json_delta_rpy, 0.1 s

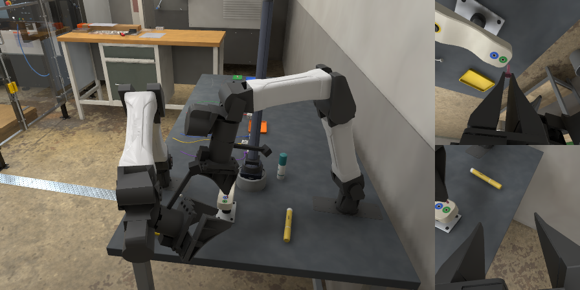R 329 -43 148, -33 78 -53, 78 54 31, 75. L 217 -48 137, 16 -18 -97, 90 43 7, 9. Camera 832 52 643, -84 -17 -51, -20 98 0

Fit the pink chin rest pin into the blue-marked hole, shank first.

{"left": {"position": {"x": -3.2, "y": -1.5, "z": -2.7}, "rotation": {"roll": -1.1, "pitch": 0.4, "yaw": 0.0}, "grip": 0.00}}
